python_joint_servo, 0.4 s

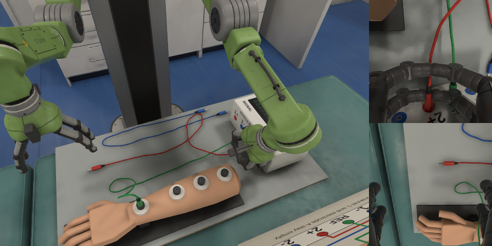R joints 16 -29 86 58 115 154 9, 441 -298 160, 0 0 -100, 0 100 0, 126, tips 18 -74 147, 18 74 147, -18 74 147, -18 -74 147. L joints -4 35 29 19 55 -139 56, 534 153 42, -43 0 -90, -90 3 43, 0, tips 18 5 130, 18 -4 130, -18 -12 129, -18 9 129. Torso joints 635. Base. Camera 827 -141 612, -60 24 -76, 37 93 0
right.servo_j([0.272, -0.499, 1.505, 1.005, 1.999, 2.692, 0.157])
right.gripper.move(0.126)
right.move_thumb(0.018, -0.074, 0.147)
right.move_index(0.018, 0.074, 0.147)
right.move_middle(-0.018, 0.074, 0.147)
right.move_ring(-0.018, -0.074, 0.147)
left.servo_j([-0.077, 0.614, 0.505, 0.325, 0.965, -2.420, 0.978])
left.gripper.move(0.000)
left.move_thumb(0.018, 0.005, 0.130)
left.move_index(0.018, -0.004, 0.130)
left.move_middle(-0.018, -0.012, 0.129)
left.move_ring(-0.018, 0.009, 0.129)
torso.move(0.635)
base.move(0.000, 0.000, 0.000)

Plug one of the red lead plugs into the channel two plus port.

left.servo_j([-0.077, 0.613, 0.507, 0.324, 0.966, -2.420, 0.979])
left.gripper.move(0.006)
left.move_thumb(0.018, 0.016, 0.130)
left.move_index(0.018, -0.015, 0.130)
left.move_middle(-0.018, -0.015, 0.130)
left.move_ring(-0.018, 0.015, 0.130)
